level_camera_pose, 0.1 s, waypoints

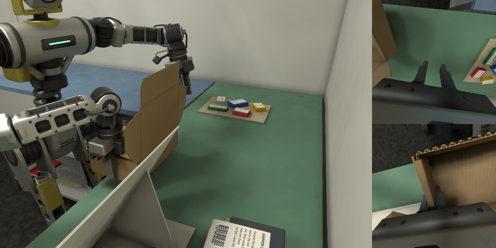R -192 451 621, 0 100 1, 41 0 91, 9. L 0 340 961, 20 97 -13, 53 0 85, 30. Base. Camera 511, 0 44 90, 100 0 0
R452613405500600501541500591009 L500585490520597487553500585030 B500500500

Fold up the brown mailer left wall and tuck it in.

R452612406500600500541500591000 L500585490521597488553500585030 B504500500
